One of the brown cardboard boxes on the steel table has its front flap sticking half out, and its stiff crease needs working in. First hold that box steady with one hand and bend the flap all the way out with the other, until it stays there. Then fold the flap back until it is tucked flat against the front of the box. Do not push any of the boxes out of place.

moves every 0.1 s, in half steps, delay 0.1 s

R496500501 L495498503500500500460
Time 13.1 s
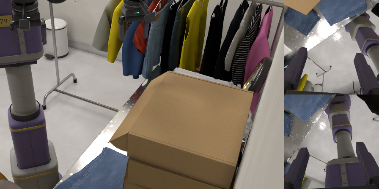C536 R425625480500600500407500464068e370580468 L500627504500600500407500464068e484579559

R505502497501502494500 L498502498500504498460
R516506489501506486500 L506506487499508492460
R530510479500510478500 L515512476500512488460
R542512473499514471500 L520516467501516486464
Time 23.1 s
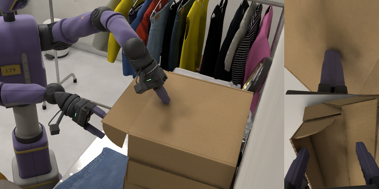C536 R484667440585526454477597512067e388658471 L528657462557579478426561529000e474619523

R493508505
R479520506
R460532505
R442532497
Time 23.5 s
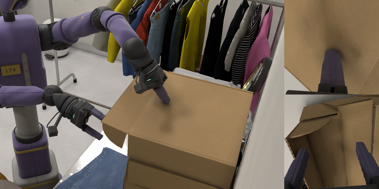C536 R480671441585526454477597512068e384662469 L528657462556579478426561529000e474619523

R425522490
R423512486
R433506486
R457502490
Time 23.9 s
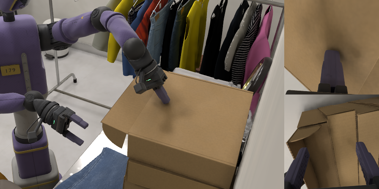C536 R465674438585525454477597512068e369666464 L528657462556579478426561529000e474619523

hold
L497504504
hold
R496498501 L495506503
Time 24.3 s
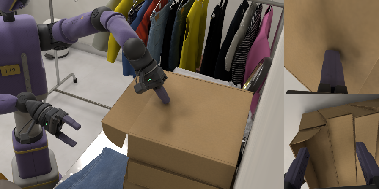C536 R464674438585526454477597512068e367666463 L528657462556580478426561529000e474619523

hold
L493494505
L487480506
L473470511e500492512
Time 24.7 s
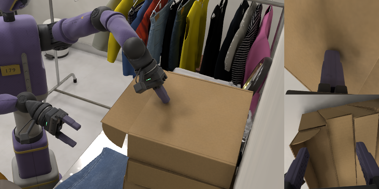C536 R464674437585526454477597512068e367666463 L527656462556580478426560529000e474619523

L443470524496500491500e508480546
L418480536493500482500e513480563
L406496537493500482500e513492553
L413512531494500487500e506496532
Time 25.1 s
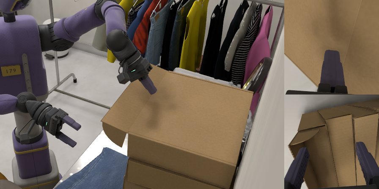C536 R463674438585526454477597512068e366666463 L513652468564573475432569527000e476614537

L443524520e502500509
L472534509e505506495
L489544504
L498548502
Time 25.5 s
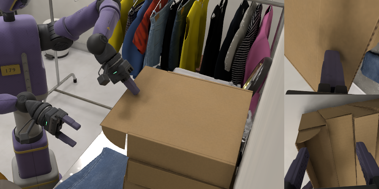C536 R464674437585526454477597512068e367666463 L505659470566571474434571526000e477615538

L506546499
L513542498
L515536497
L513530498
